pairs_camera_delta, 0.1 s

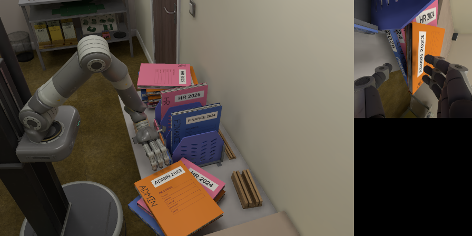R -87 206 1325, 38 92 -9, 30 -21 -93, 81, tips 0 -66 176, 30 37 178, 0 38 178, -30 38 178. Base. Camera 1181, 1 -74 -67

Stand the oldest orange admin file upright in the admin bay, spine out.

position x=+3 y=+10 z=+4 rotation rx=-2.4 ry=-0.9 rz=-1.4 grip=-17 thumb thumb_x=+0 thumb_y=+16 thumb_z=+0 index index_x=+0 index_y=-1 index_z=+0 middle middle_x=+0 middle_y=-2 middle_z=+0 ring ring_x=+0 ring_y=-2 ring_z=+0 | base forward=+0 left=+0 turn_left=+0.0
